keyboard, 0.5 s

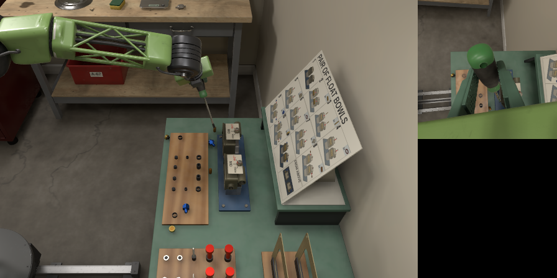R -28 697 878, 13 80 58, 95 -27 16, 33. Base. Camera 1866, 1 75 67, 100 -1 0

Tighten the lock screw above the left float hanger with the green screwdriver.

> d86 r39 s50 i24 e12 j13 x33
